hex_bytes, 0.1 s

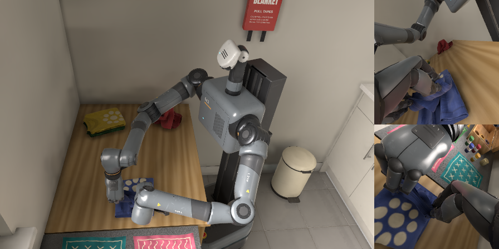R -207 1068 755, -3 92 39, 10 39 -91, 0, tips 17 33 124, 24 49 124, 6 49 125, -13 48 121. L -90 1068 767, -3 91 40, 10 41 -91, 0, tips 14 -37 124, 24 -52 125, 6 -52 125, -13 -47 121. Base. Camera 1156, 5 65 76, 100 -8 0

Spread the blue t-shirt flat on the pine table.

80285C85C832804801FFC8008008008008008008008008008008008007FD85D8508367FB803FFF800800800800800800800800800800800800800800800
